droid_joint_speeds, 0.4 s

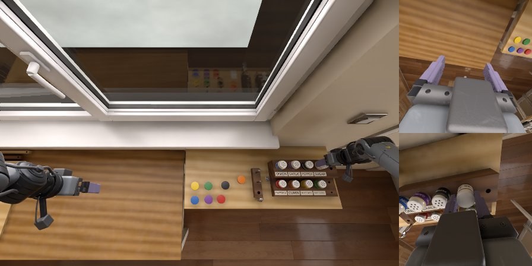R joints 59 60 -112 53 -40 14 93, 390 -616 124, 0 0 -100, 0 -100 0, 42. L joints 19 95 -34 141 -77 -9 138, 254 388 386, 0 0 -100, 0 -100 0, 94. Torso joints 699. Base. Head 0 69. Camera 216 0 986, 36 0 -93, 0 -100 0

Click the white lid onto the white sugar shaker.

[-0.03, -0.03, 0.00, -0.05, 0.02, 0.03, 0.00, 0.45, 0.00, 0.00, 0.00, 0.00, 0.00, 0.00, 0.00, 0.00, 0.000, 0.000, 0.000, 0.000, 0.00, 0.00]
